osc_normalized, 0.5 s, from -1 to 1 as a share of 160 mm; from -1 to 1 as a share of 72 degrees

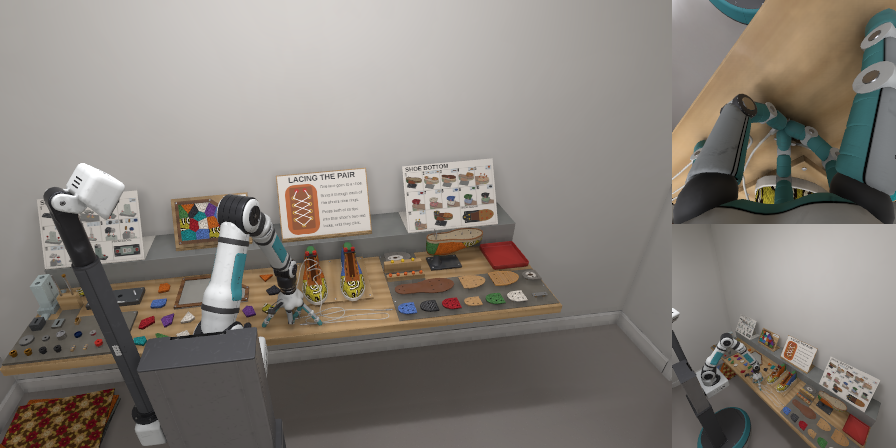R 432 -184 1, 0 -2 -100, 99 -12 0, 3, tips 0 -9 132, 108 -35 133, 6 6 133, -7 9 132, -106 -34 134. Base. Camera -833 -279 1203, 85 -6 -53, -10 -99 -5

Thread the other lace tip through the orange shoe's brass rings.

[-0.002, 0.043, 0.029, 0.000, 0.000, 0.000, 1.00, 0.000, 0.000, 0.000, -0.018, 0.006, 0.016, 0.000, 0.000, 0.000, 0.000, 0.000, 0.000, 0.047, 0.014, 0.030, 0.000, 0.000, 0.000]
